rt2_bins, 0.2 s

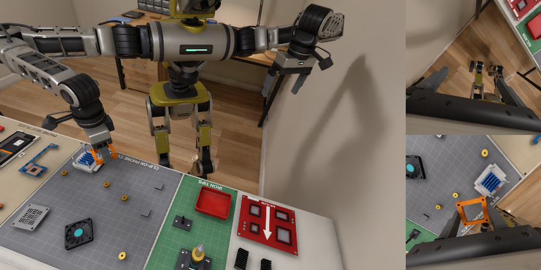R 315 -335 99, 1 0 -100, -94 -33 -1, 59. L 318 231 260, 0 0 -100, -1 -100 0, 110. Base. Camera 741 -228 571, -64 31 -70, 32 94 13

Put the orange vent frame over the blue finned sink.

0 119 115 127 128 128 77 139 128 128 128 128 128 128 0 128 128 128
